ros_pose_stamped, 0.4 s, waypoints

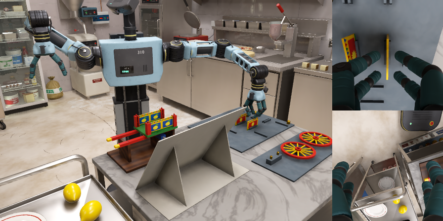R 263 -394 365, 0 0 -100, 0 100 0, 112, tips 19 -66 131, 19 66 131, -19 66 131, -19 -66 131. L 367 567 88, 0 0 -100, 93 38 -1, 20, tips 19 18 131, 19 -18 131, -19 -18 131, -19 18 131. Base. Camera 1523 -227 645, -90 25 -37, 28 96 -2
right_pose: {position: {x: 0.2633, y: -0.3935, z: 0.3650}, orientation: {x: 0.000, y: -1.000, z: -0.001, w: 0.001}}
right_gripper: {position: 0.1117}
right_thumb: {thumb_x: 0.0186, thumb_y: -0.0659, thumb_z: 0.1312}
right_index: {index_x: 0.0186, index_y: 0.0657, index_z: 0.1312}
right_middle: {middle_x: -0.0186, middle_y: 0.0657, middle_z: 0.1312}
right_ring: {ring_x: -0.0186, ring_y: -0.0657, ring_z: 0.1312}
left_pose: {position: {x: 0.3665, y: 0.5667, z: 0.0885}, orientation: {x: -0.558, y: -0.830, z: 0.002, w: 0.001}}
left_gripper: {position: 0.0201}
left_thumb: {thumb_x: 0.0185, thumb_y: 0.0180, thumb_z: 0.1313}
left_index: {index_x: 0.0186, index_y: -0.0183, index_z: 0.1307}
left_middle: {middle_x: -0.0186, middle_y: -0.0184, middle_z: 0.1310}
left_ring: {ring_x: -0.0186, ring_y: 0.0179, ring_z: 0.1308}
base: {forward: 0.0000, left: 0.0000, turn_left: 0.000}

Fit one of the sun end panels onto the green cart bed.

right_pose: {position: {x: 0.2632, y: -0.3936, z: 0.3650}, orientation: {x: 0.000, y: -1.000, z: -0.002, w: 0.001}}
left_pose: {position: {x: 0.3662, y: 0.5668, z: 0.0446}, orientation: {x: -0.558, y: -0.830, z: 0.002, w: 0.002}}
left_gripper: {position: 0.0208}
left_index: {index_x: 0.0186, index_y: -0.0183, index_z: 0.1306}
left_ring: {ring_x: -0.0186, ring_y: 0.0187, ring_z: 0.1309}
base: {forward: 0.0000, left: 0.0001, turn_left: 0.000}
